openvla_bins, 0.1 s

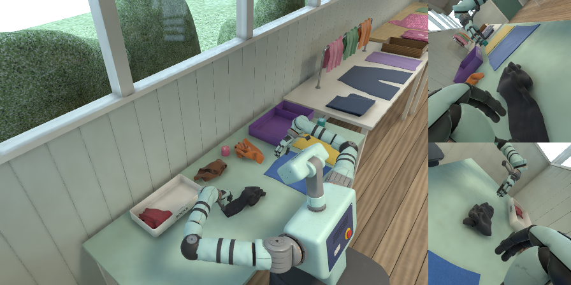R 385 68 1780, -10 85 51, -85 19 -49, 52, tips 12 7 104, 18 72 105, 3 72 105. L 62 303 1561, 13 73 68, -57 61 -55, 34, tips 13 -17 104, 18 -63 105, 4 -64 105. Base. Camera 1267, -5 -80 -59

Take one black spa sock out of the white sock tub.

128 128 128 128 128 128 165 128 128 128 128 128 128 128 128 128 128 131 131 127 132 134 119 128 128 128 128 128 128 128 128 128 128 128 128
